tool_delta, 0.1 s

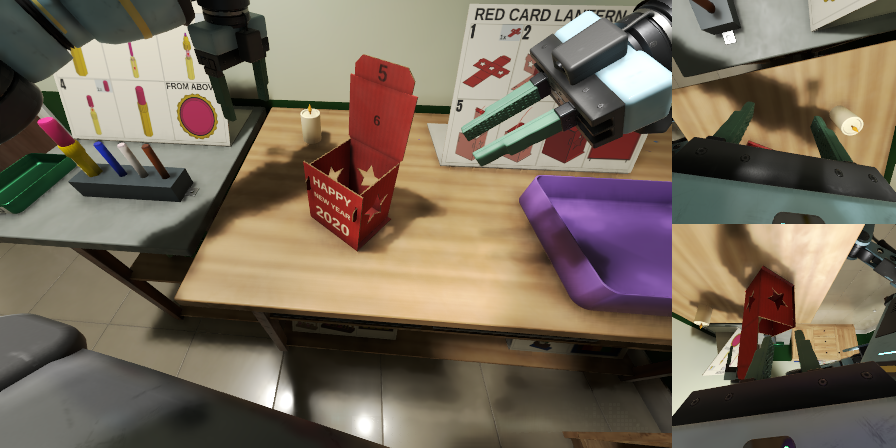R 166 160 254, -71 70 7, 8 17 -98, 31. L -164 211 463, -6 100 3, 49 0 87, 80. Base. Head 14 51. Camera 1145, 0 77 63, 100 0 0

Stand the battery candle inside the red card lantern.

R500500500500500500500 L500500500 B500535464
